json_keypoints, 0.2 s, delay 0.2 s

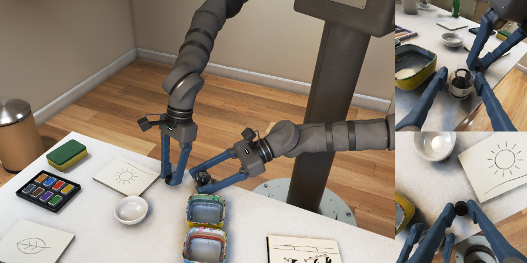R 729 13 24, 27 10 -96, 4 -99 -10, 25. L 683 76 26, 87 -35 -34, -37 -93 0, 54. Camera 1085 577 671, -49 -63 -60, -78 62 -1
{"right": {"points": [696.4, 0.2, 139.0, 728.0, 34.7, 26.3, 729.9, -9.6, 22.1]}, "left": {"points": [578.0, 117.8, 66.9, 669.0, 41.2, 26.4, 696.6, 109.9, 26.2]}}

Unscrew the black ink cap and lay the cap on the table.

{"right": {"points": [696.1, 0.5, 137.0, 727.7, 41.1, 24.9, 730.1, -15.3, 19.5]}, "left": {"points": [579.7, 117.0, 82.0, 667.9, 41.7, 33.8, 695.5, 110.4, 33.7]}}
